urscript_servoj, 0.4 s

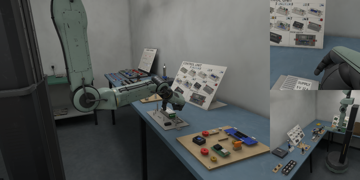R joints -13 -5 100 20 -51 19, 542 215 866, 2 54 -84, 100 -3 0, 36, tips 20 18 148, 19 94 150, 8 53 90, -14 49 79. Torso joints 749. Base. Camera 121 -662 1255, 22 93 -27, 97 -25 -5
servoj([-0.2276, -0.0906, 1.7495, 0.3540, -0.8846, 0.3363])
rq_move(175)
set_thumb([0.020, 0.018, 0.148])
set_index([0.019, 0.094, 0.150])
set_middle([0.008, 0.053, 0.090])
set_ring([-0.014, 0.049, 0.079])
set_torso([0.749])
set_base([0.000, 0.000, 0.0000])

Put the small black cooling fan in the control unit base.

servoj([-0.2176, -0.1633, 1.9487, 0.0904, -0.9821, 0.6279])
rq_move(190)
set_thumb([0.020, 0.022, 0.148])
set_index([0.020, 0.090, 0.150])
set_middle([0.007, 0.053, 0.089])
